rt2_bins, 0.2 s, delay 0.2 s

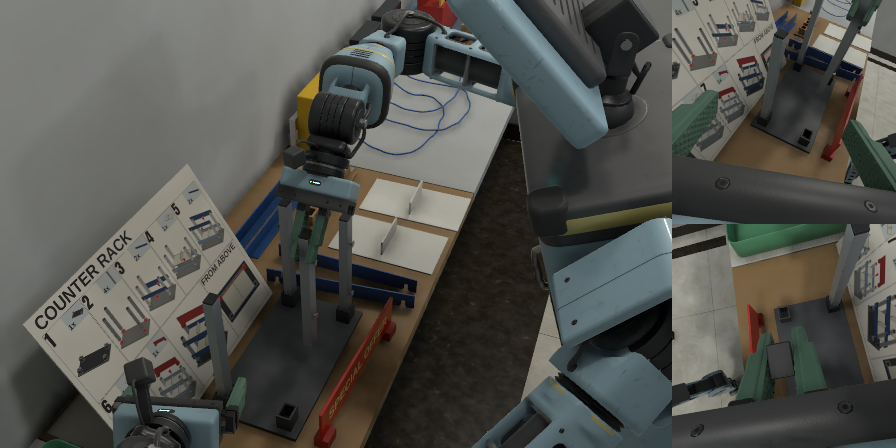R 454 7 268, 17 62 -76, 97 -26 0, 16. L 551 266 265, 5 -91 -40, -100 -5 -1, 110. Base. Camera 294 826 986, 10 -78 -62, -99 -13 -1

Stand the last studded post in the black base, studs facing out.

0 133 161 126 128 128 128 255 128 128 128 128 128 128 0 128 128 128
